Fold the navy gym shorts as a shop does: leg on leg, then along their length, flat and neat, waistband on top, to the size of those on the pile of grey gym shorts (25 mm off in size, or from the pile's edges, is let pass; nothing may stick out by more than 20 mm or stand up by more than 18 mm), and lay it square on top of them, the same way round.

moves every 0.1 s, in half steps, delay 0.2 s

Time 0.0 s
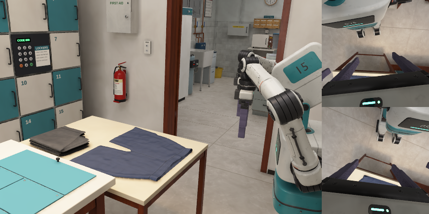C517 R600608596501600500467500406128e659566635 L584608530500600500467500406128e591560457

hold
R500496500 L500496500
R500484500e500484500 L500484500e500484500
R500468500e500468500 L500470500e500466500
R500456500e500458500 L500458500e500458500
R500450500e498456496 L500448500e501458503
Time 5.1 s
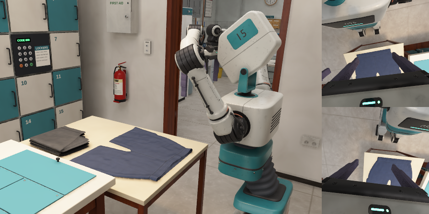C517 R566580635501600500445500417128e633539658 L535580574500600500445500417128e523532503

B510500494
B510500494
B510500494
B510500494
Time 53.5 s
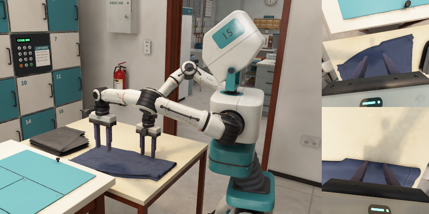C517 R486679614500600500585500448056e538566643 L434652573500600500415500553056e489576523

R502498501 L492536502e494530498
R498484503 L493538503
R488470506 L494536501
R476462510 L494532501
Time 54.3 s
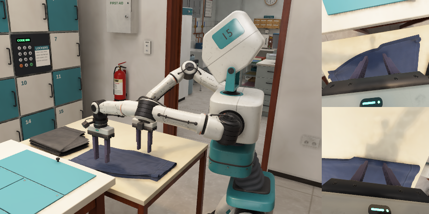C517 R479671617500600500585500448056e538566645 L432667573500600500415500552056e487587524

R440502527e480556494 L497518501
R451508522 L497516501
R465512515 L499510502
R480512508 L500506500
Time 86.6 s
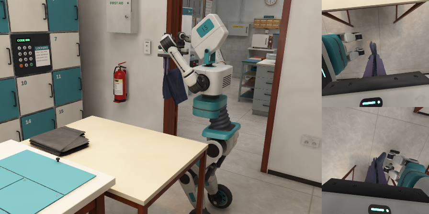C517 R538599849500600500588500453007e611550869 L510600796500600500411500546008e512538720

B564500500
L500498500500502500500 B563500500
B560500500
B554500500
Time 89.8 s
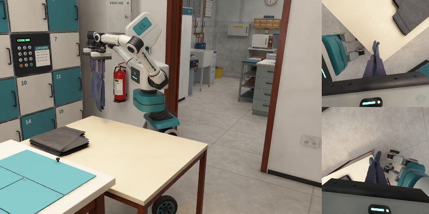C517 R376600794500600500590500544007e402550865 L402600740500600500410500455008e462538697

B513500528
R501498503 B508500519
B504500509
R502498504 L501498503
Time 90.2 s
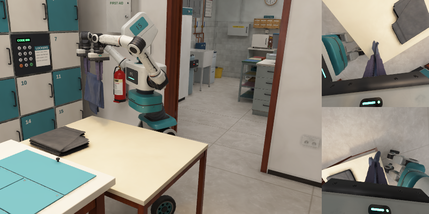C517 R369600779500600500585500553007e387550851 L401600729500600500416500446008e466538691

B501500501
B501500503
B502500505
B503500506
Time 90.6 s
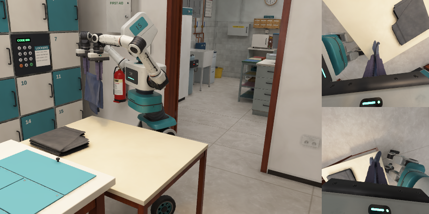C517 R369600778500600500584500554007e385550850 L401599728500600500416500446008e466538690

B504500508
B504500509
B505500510
B506500511
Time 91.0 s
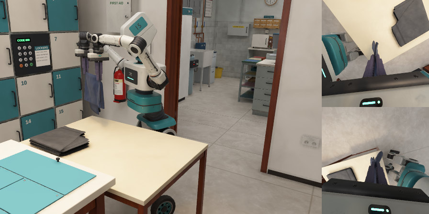C517 R368600775500600500583500556007e382550847 L401600726500600500417500444008e467538690

B506500513
B506500514
B506500514
B507500515
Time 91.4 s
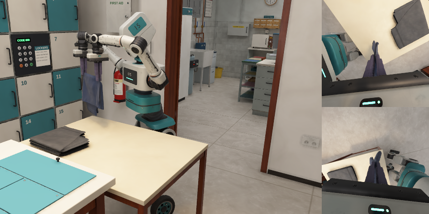C517 R366600770500600500581500559007e378550843 L401600721500600500419500441008e468538688

B508501516
B508501517
B508500517
B508500517
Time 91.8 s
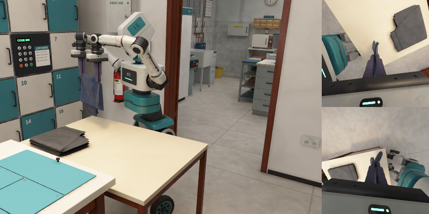C517 R364600762500600500578500563007e373550836 L402600716500600500422500437008e470538686

B508500517
B508500517
B508500518
B508500517
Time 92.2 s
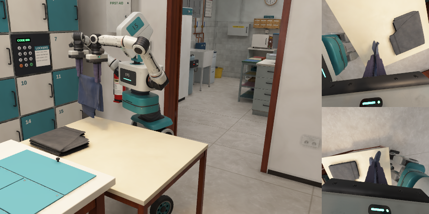C517 R362600754500600500575500567007e367550828 L402600710500600500426500433008e472538683

R500500500 B508500517
B508500516
B507500516
B507500515
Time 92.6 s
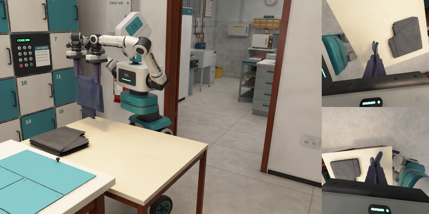C517 R361600746500600500571500571007e362550820 L403600704500600500429500429008e474538681

B506500514
B506500513
L500500500 B506500512
B505500511
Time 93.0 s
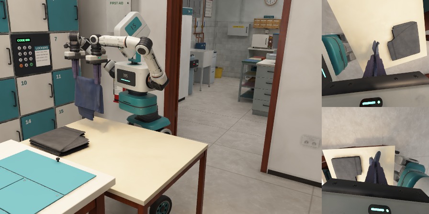C517 R360600739500600500568500574007e358550813 L404600699500600500433500426008e476538679

B504500510
B504500508
B503500506
B503500505
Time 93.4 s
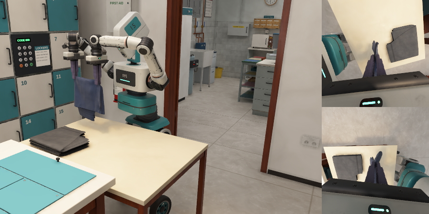C517 R360600734500600500565500576007e355550808 L405600695500600500435500424008e478538678

B502500504
B501500503
hold
hold
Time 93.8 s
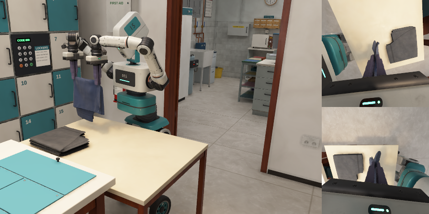C517 R360600732500600500564500577007e353550805 L405600694500600500436500423008e479538677

hold
hold
hold
hold
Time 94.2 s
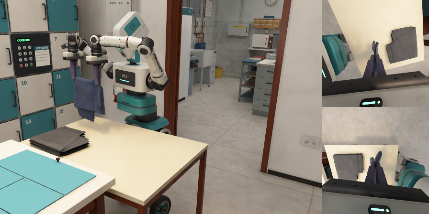C517 R360600732500600500564500577007e353550805 L406600694500600500436500423008e479538677

hold
hold
hold
hold
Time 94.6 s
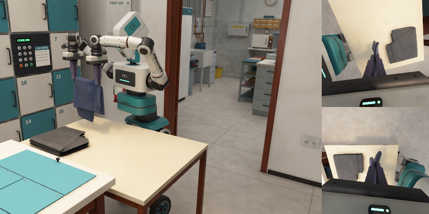C517 R360600732500600500564500577007e353550805 L406600694500600500436500423008e479538677

hold
hold
hold
hold
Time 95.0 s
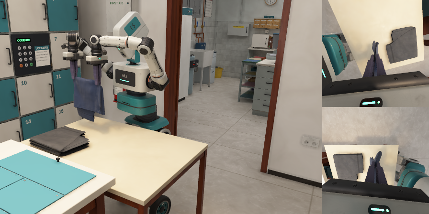C517 R360600732500600500564500577007e353550805 L406600694500600500436500423008e479538677

hold
hold
hold
hold
hold
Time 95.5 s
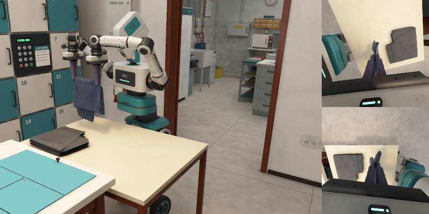C517 R360600732500600500564500577007e353550805 L406600694500600500436500423008e479538677

hold
hold
hold
B500500502
B500500513
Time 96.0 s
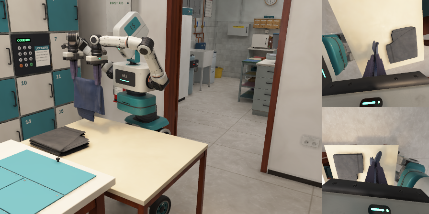C517 R360600732500600500564500577007e353550805 L406600694500600500436500423008e479538677

B500500530
R502500497 B500500543
B500500544
B500500534
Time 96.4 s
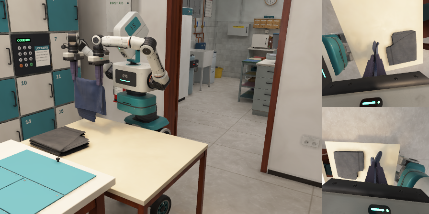C517 R362600726500600500559500581007e352550800 L410600690500600500441500419008e483538678

B500500516
R498498503
hold
hold
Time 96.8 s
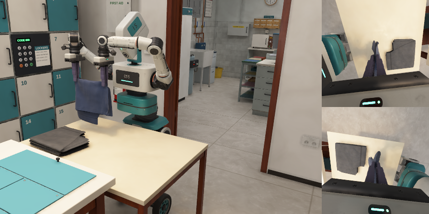C517 R367600717500600500552500585007e350550788 L417600686500600500448500415008e492538680

hold
hold
hold
hold
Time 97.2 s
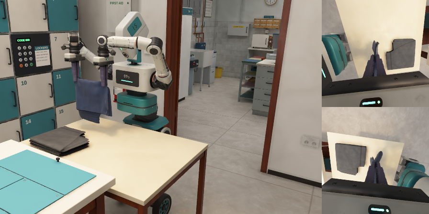C517 R366600717500600500553500585007e350550789 L417600686500600500448500415008e492538680

hold
hold
hold
hold
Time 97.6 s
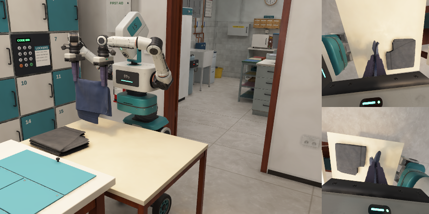C517 R366600717500600500553500585007e350550789 L417600686500600500448500415008e492538680

hold
hold
hold
hold
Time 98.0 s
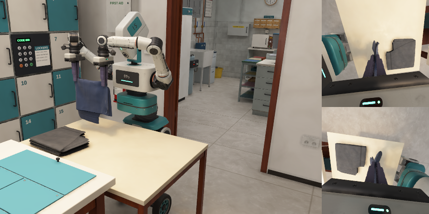C517 R366600717500600500553500585007e350550789 L417600686500600500448500415008e492538680

hold
hold
hold
hold
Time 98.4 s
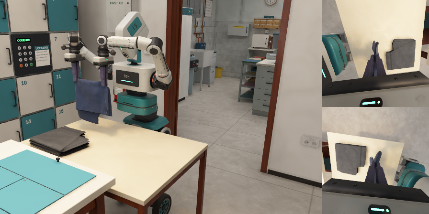C517 R366600717500600500553500585007e350550789 L417600686500600500448500415008e492538680

hold
hold
hold
hold
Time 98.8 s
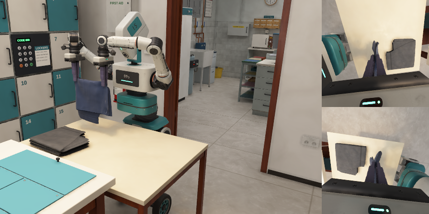C517 R366600717500600500553500585007e350550789 L417600686500600500448500415008e492538680

hold
hold
hold
hold
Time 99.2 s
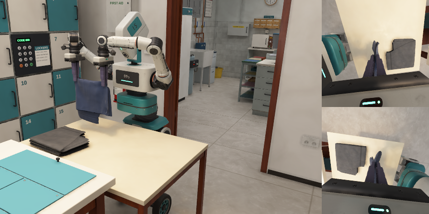C517 R366600717500600500553500585007e350550789 L417600686500600500448500415008e492538680

hold
hold
hold
hold
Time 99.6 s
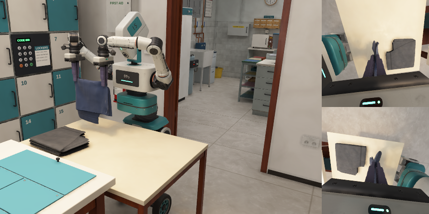C517 R366600717500600500553500585007e350550789 L417600686500600500448500415008e492538680

hold
hold
hold
R499502502 L500502500
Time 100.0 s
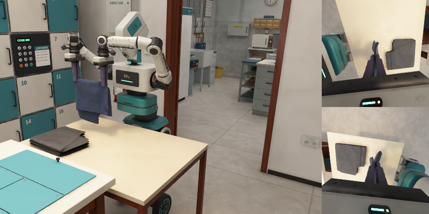C517 R366600717500600500553500585007e350550789 L417600686500600500448500415008e492538680

R499508504 L499508504
R497516508 L499516509
R496522509500498500500 L499522512
R496526509 L498526510
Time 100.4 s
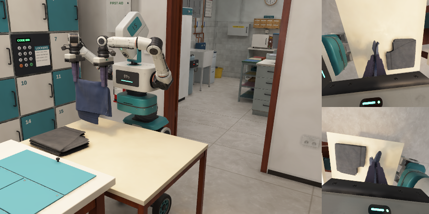C517 R366601718500600500553500585007e349550789 L417601687500600500448500415008e492538680

R495526507 L497526508
R495528507 L495528507
R495530504 L495530504500498500500
R494532501 L494532501
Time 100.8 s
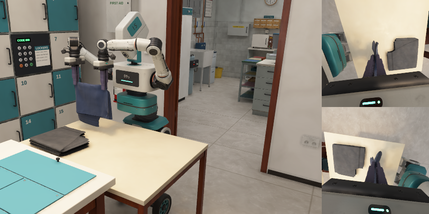C517 R365607720500600500552500585007e347553791 L416607689500600500448500415008e491539680

R491534499 L492534497
R489536495 L492536494
R490536490 L491536492
R492536487 L491536489
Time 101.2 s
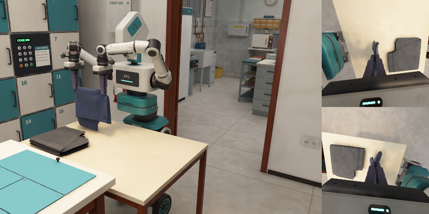C517 R364614720500600500552500585007e345556792 L415614689500600500448500414008e489541678

R488534482 L488536482
R486534478 L484534477
R484532474 L483534471
R482532470 L483532469
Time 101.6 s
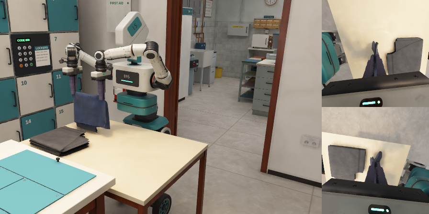C517 R361622716500600500552500585007e343559790 L412622686500600500448500414008e486544676

R481530467 L482530470
R480528466e502504472 L480528466
R477524462 L477524462
R476518461 L476518461
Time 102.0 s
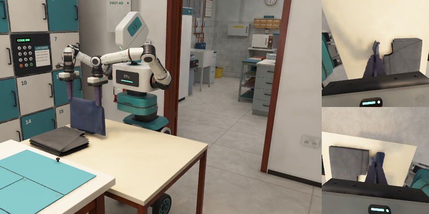C517 R357629710500600500552500585007e342561784 L408630679500600500448500414008e482548673

R474512460 L477512460
R474508457 L476508457
R475506456 L473506455
R473506455498498503500 L473506455499500502500
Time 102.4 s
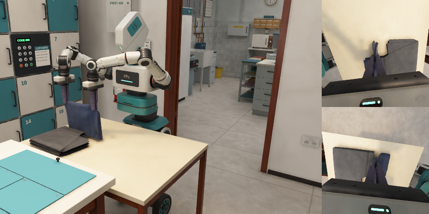C517 R352633701500600500552499585007e343563777 L403633670500600500448500414008e478553671

R472506456 L473506455
R472506456496500502500 L472506456496500502500
R472510456 L472510456
R474512457496500502500 L474512457496500502500
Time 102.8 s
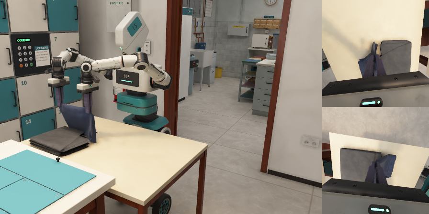C517 R346635691499600500552501586007e345565768 L397635660500600500448500415008e472559670

R475514458496500502500 L476516457496500502500
R475518458495500504500 L477518460495500504500
R475520458494500505500 L477520460492498504500
R476520461492500504500 L476520461492498504500
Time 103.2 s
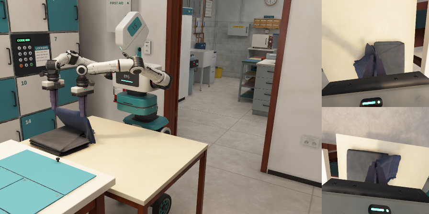C517 R340638682499600497552503585007e347568760 L391638651498600497448497415008e466565671

R476520464492498504500 L475520463493500503500
R477522462492498504500 L477522462493500503500
R479522464492500504500 L481524465492500504500
R481522467491500506500 L481522467493500507500
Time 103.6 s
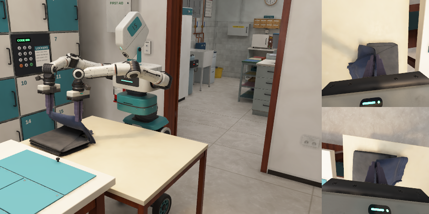C517 R336642675496600493552508585007e349573754 L387642644496600493448492415008e460571672

R482522470491500506500 L480522469491500506500
R481524472491500506500 L482524470491500506500
R483526471491500506500 L482524473491500506500
R484524474491500506500 L485524473491500506500
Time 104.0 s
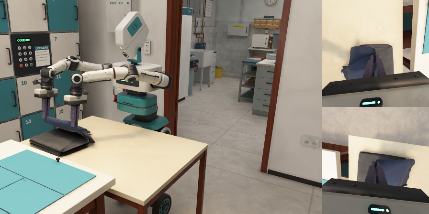C517 R331648667493599487551515585007e351577749 L382648636492599487449485416008e457577672

R484522474491500506500 L484522474491500506500
R484522477491500506500 L485522475492500504500
R486522478491500506500 L487520476492498504500
R488520479492500504500 L488520479491498506500
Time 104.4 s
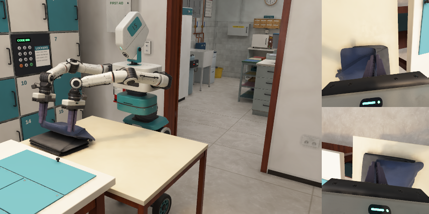C517 R328652662489598482551521584007e351581747 L379653631489598482449479417008e455581672

R488518479494500505500 L486518481492500504500
R489516480494500505500 L489516480493500503500
R490516483492500504500 L490516483493500503500
R490514486493500503500 L490514486494500505500
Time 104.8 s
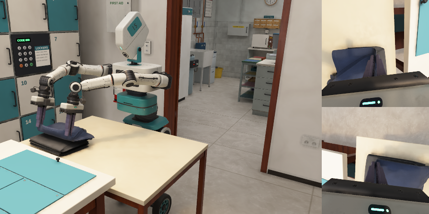C517 R325657656485596477550528582007e352584745 L376658626486596477450473418008e454585673

R493508493496500502500 L493508493
L498502496
hold
hold
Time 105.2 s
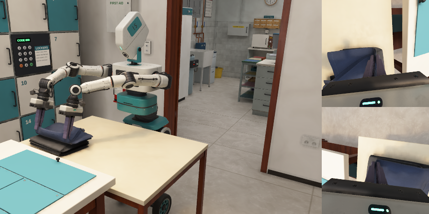C517 R324660654484595473549531581007e352586745 L374660623484595474451469419008e453587673

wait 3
R494510491499500502500 L496510492497500501500e493520500
R490520483496500502500 L491520484496500502500e489536502
R489524480496500502500 L489526480496500502500
R489520480495500504500 L488520479495500504500
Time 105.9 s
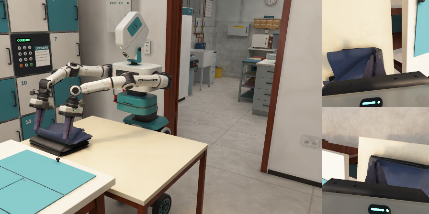C517 R323661653483595473549532581007e352587744 L374661622483595473451468419008e452589673

R490516483495500504500 L490516483495500504500
R492514487496500502508 L492514487496500502507
R495510494 L494510491
R495506497499500502516 L496506495497500501515
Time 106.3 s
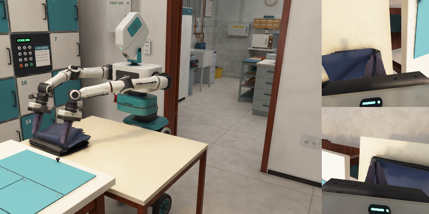C517 R321665649482594470549535580007e354591741 L372665619481594471451465420008e450596675

R495500494498500503500 L496502495
R496498492498500503524 L497498491496500502523
R496498492496500502500 L493498493496500502500
R494496491496500502508 L494496491496500502508
